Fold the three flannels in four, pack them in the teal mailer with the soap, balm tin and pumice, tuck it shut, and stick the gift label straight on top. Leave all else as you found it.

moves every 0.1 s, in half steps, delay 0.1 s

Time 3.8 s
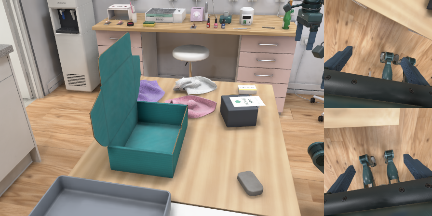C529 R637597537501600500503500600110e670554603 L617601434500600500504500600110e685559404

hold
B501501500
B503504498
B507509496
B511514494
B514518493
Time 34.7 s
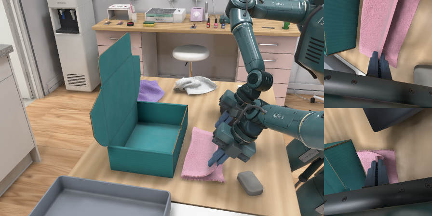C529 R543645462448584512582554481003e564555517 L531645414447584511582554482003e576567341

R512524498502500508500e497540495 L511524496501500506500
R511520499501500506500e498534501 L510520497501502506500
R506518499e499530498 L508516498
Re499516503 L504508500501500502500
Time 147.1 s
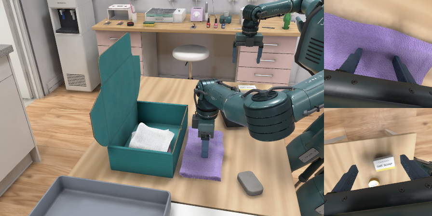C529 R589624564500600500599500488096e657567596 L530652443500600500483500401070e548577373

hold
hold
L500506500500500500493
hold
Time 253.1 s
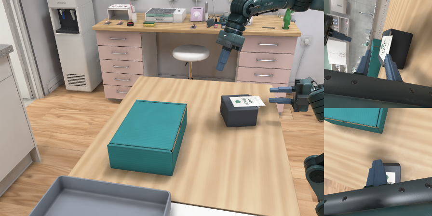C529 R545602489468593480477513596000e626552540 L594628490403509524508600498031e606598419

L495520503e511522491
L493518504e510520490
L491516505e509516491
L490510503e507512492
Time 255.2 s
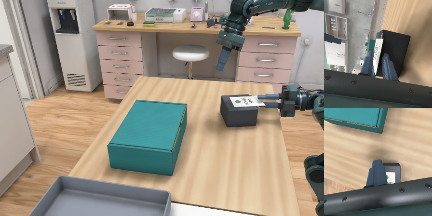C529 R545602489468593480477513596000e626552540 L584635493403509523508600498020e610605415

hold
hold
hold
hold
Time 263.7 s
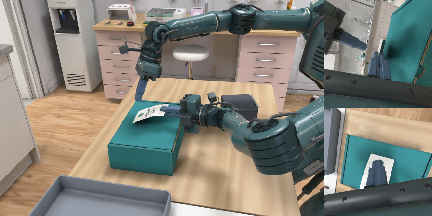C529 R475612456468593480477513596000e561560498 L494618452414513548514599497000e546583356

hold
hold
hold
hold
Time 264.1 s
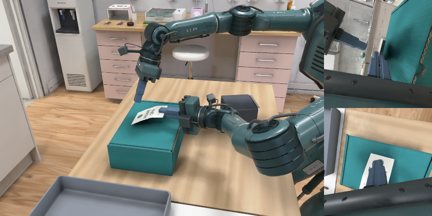C529 R475613456468593480477513596000e561561497 L493619452414513549514599497000e546583355

R500500500
L501500502
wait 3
R500502500 L501502502
R500504500 L501504502
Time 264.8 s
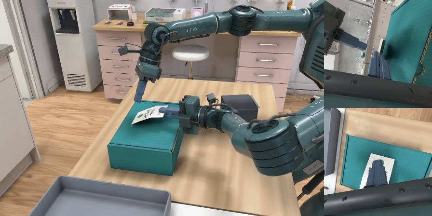C529 R475613456468593480477513596000e561561497 L493619452414513549514599497000e546583356

R500508500 L503506501
R502508499 L503508501
R502510499 L501510502
R500512500 L500510500
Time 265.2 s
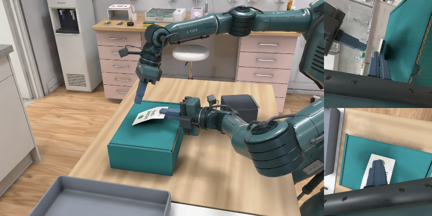C529 R475614455468593480477513596000e561561497 L494621452414513549514599497000e546584356

R500514500 L502510499
R500512500 L503510501
R500514500 L503510501
R500520500 L502510499
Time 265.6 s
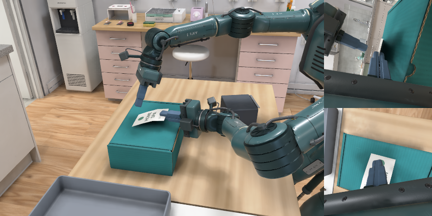C529 R475617455468593480477513596000e561562497 L494623452414513549514599497000e546585356

R500524500 L502510499
R500526500 L502510499
R500526500 L502510499
R500526500 L502510499
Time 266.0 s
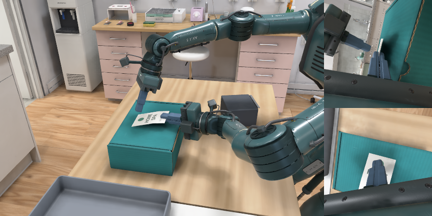C529 R475623455468593480477513596000e561566497 L495625452414513549514599497000e547587357

R500524500 L501508502
R500520500 L501506502
R500516500 L500504500
R500514500
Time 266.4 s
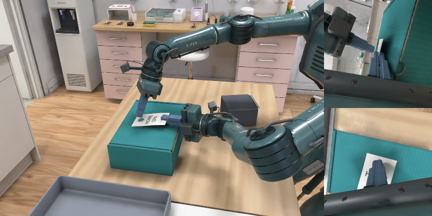C529 R475627455468593480477513596000e561568497 L495627452414513549514599497000e547588357

R500512500
R498510501
R498508501
R500508500
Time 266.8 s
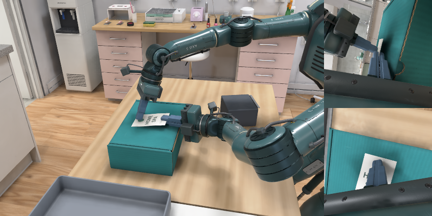C529 R475629456468593480477513596000e561569496 L495627452414513549514599497000e547588357

R502506499
R500506500
hold
hold
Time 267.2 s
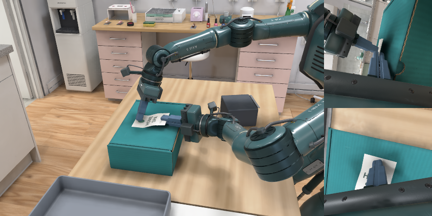C529 R475630455468593480477513596000e561570495 L495627452414513549514599497000e547588357

L502498499500500500513
L502496499
L504496498
L505496497
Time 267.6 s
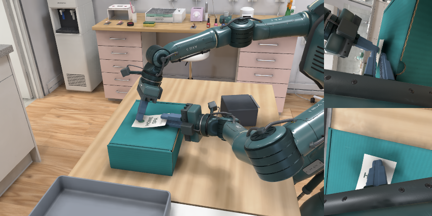C529 R475630455468593480477513596000e561570495 L495626452414513549514599497013e547588357

L509498495
L512498493e501494493
L518498490e503494489
L521496488e507498487
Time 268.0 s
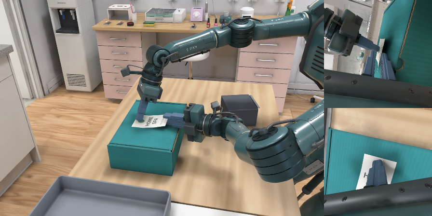C529 R475630455468593480477513596000e561570495 L497625451414513549513599497013e547587356

L524498485e509500484
L525498484500500500504e509500484
L524496482e510496481
L524492478500500500504
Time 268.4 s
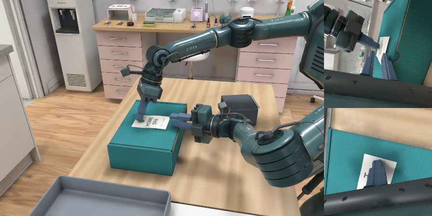C529 R475630455468593480477513596000e561570495 L503625447414513549514599497017e549587352

L524490473
L526488469500500500505
L525486466
L524486464500500500504
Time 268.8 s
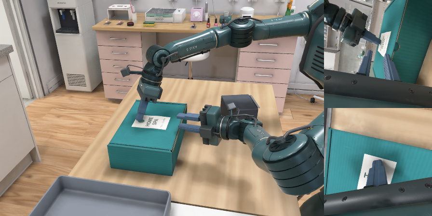C529 R475630455468593480477513596000e561570495 L508622441414513549514599497026e552585347

L521486463
L517486465500500500505
L513486465
L510486465500500500505
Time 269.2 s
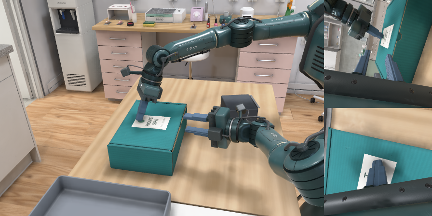C529 R475630455468593480477513596000e561570495 L513619434414514549514599497035e558582339

L509484463
L508484461500500500505e533476465
L506484462
L505486463500500500505
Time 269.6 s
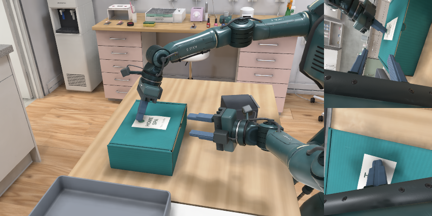C529 R475630455468593480477513596000e561570495 L515616425414514549514599497045e565578331

L503488469
L502490474
L501494486
L500498496
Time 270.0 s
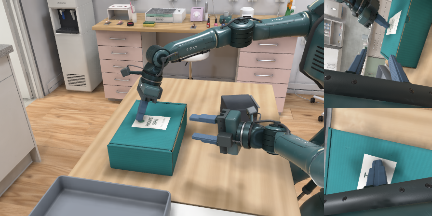C529 R475630455468593480477513596000e561570495 L516613419414514548514599497050e573575325

hold
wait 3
L497502499
hold
hold
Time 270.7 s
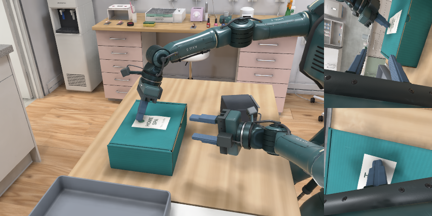C529 R475630455468593480477513596000e561570495 L516613419414513549514599497050e574575325

hold
R502496499
R504488500
R506484499
R508486498
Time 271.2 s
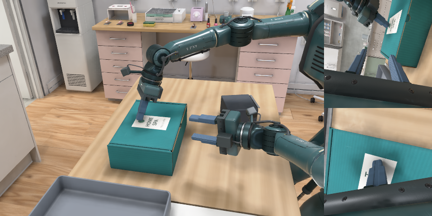C529 R475629455468593480477513596000e561569497 L515613419414514549514599497050e574575325

R516492496
R525498495
R527498494
R526500493
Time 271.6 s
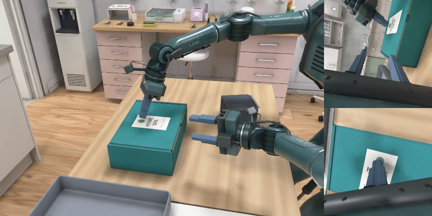C529 R479627455468593480477513596000e561566503 L515613419414513549514599497050e574575325

R518504495
R511508499
R506510499
R504514498
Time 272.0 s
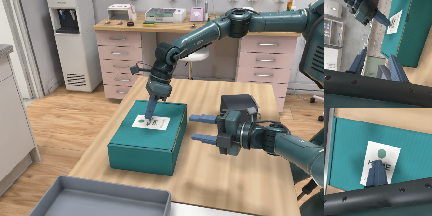C529 R483628454468593480477513596000e561565508 L515613419414513549514599497050e574575325

R502514499
R502510499
hold
hold
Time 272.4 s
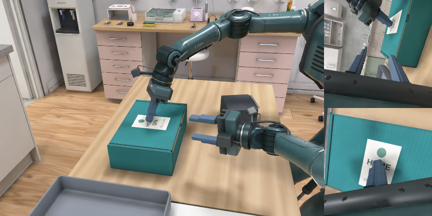C529 R483630454468593480477513596000e561566508 L515613419414513549514599497050e574575325

hold
R504496500
R506490499
R508486498
R510486497
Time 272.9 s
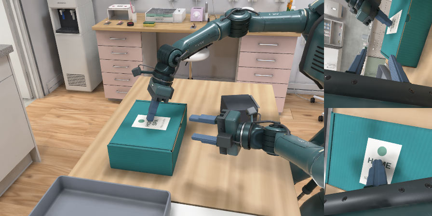C529 R484629453468593480477513596000e561565509 L515613419414514549514599497050e574575325

R519492497
R527498494
R528500493
R527500494
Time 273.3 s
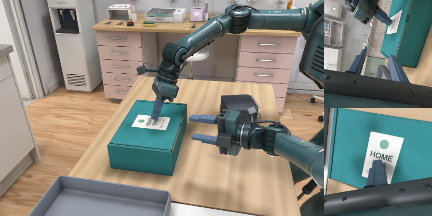C529 R489628452468593480477513596000e561562513 L516613419414513549514599497050e574575325

R519502494
R511506496
R506512499
R504516500
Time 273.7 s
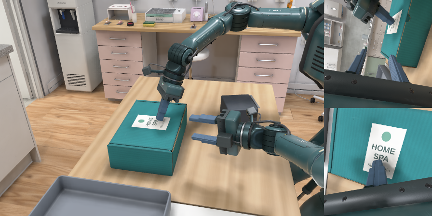C529 R492628451468593480477513596000e562561514 L515613419414513549514599497050e574575325

R504514498
R504510498
hold
hold
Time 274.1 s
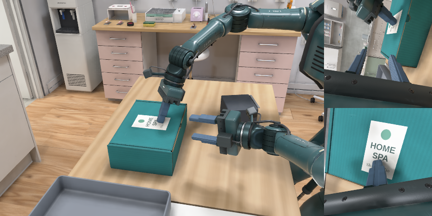C529 R493631451468593480477513596000e562562515 L515613419414513549514599497050e574575325

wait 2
R502494499
R504484500
R504474503
R506470506500500500511
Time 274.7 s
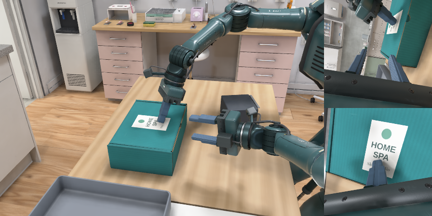C529 R493629451468593480477513596000e562561515 L515613419414514549514599497050e574575325

R509468509500502500500
R513464516502502499520
R520462523503504496500e510462522
R525458529502508495514e513458527
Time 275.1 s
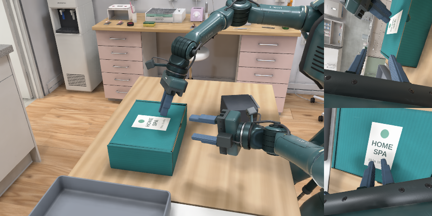C529 R495622453468593481477512597019e563557518 L515613419414513549514599497050e574575325

R531458535503508494500e513466532
R534460541503508494514e516470537
R534466541503508494500
R533470539505510493514
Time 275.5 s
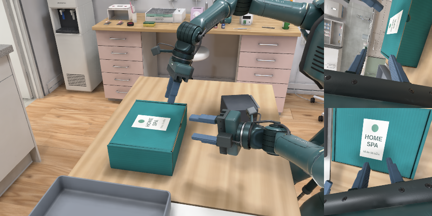C529 R501613461471594484484511598042e566549525 L515613419414513549514599497050e574575324

R535472538505510493500
R537476539503508494514
R541478541503508494500
R542480543505510493513
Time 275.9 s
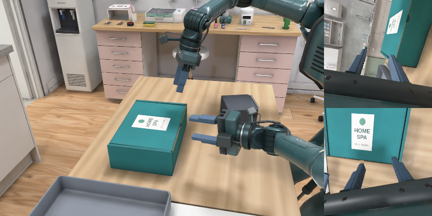C529 R510607470475596489491509599067e572542535 L515613419414513549514599497050e574575324

R545480544505510493500
R545482544503510494513
R544484542503508494500
R542488539505508493514
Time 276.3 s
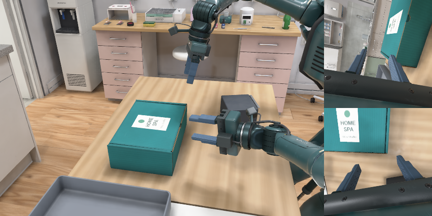C529 R518603479479597494498506600086e576539541 L515613419414513549514599497050e574575324

R536492533503508494500e524482523
R529494527503506496500e521484518
R519496517503504496500e513494511
hold
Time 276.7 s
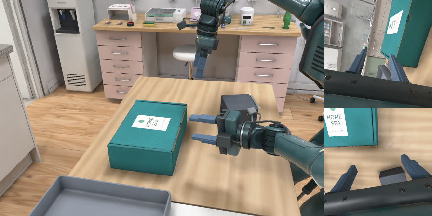C529 R527601487482598497504503600100e582536547 L516613419414513549514599497050e574575324

R500500500500500500500
hold
hold
hold
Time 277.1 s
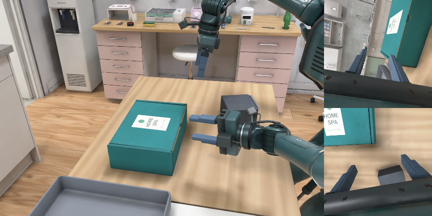C529 R527601487482598498505503600100e582536547 L515613419414513549514599497050e574575324

hold
hold
hold
hold
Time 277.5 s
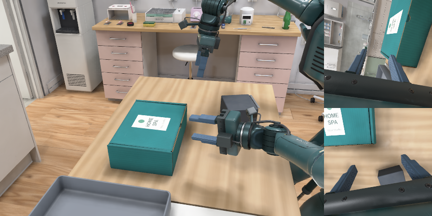C529 R527601487483598498505503600100e582536547 L515613419414513549514599497050e574575324

hold
hold
hold
hold
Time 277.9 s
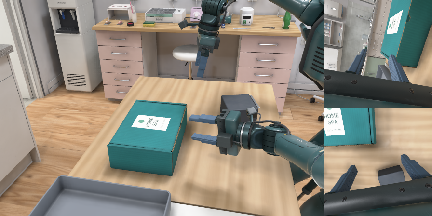C529 R527601487483598498505503600100e582536547 L515613419414513549514599497050e574575324

done
